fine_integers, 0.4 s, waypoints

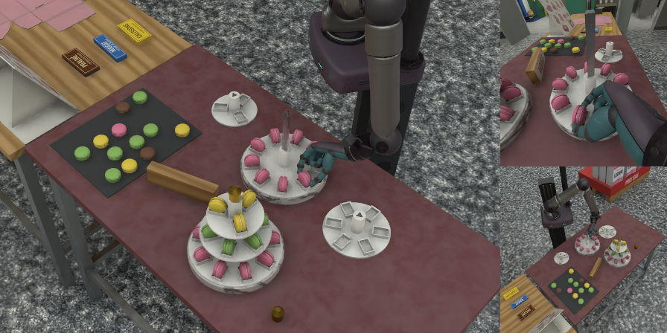R 258 347 59, 59 25 -77, 39 -92 0, 23, tips 15 21 125, 15 71 125, 7 45 63, -10 43 56, -22 42 51. Base. Camera 665 1454 1439, -15 -64 -75, -98 22 1
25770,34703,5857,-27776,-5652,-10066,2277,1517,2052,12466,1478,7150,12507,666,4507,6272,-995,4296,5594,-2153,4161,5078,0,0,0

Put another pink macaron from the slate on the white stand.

25764,34682,5717,-27771,-5650,-10059,838,1467,2402,12416,1528,6800,12457,667,4509,6263,-1008,4324,5575,-2073,4083,5148,12,-7,0
